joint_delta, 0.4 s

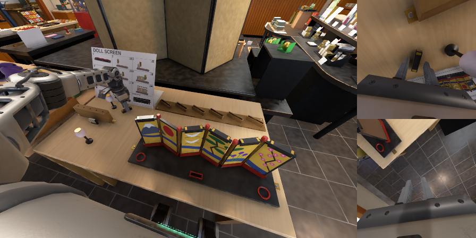R joints 132 78 -123 100 -80 97 -45, 390 -430 262, 0 0 -100, 91 -42 0, 24. L joints 76 46 -97 42 -83 71 142, 533 466 28, 0 0 -100, 55 84 0, 37. Torso joints 393. Base. Head 16 48. Camera 116 22 505, 64 18 -74, 28 -96 0

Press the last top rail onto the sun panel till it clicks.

R500500500500500500500501 L481485503473504485488500
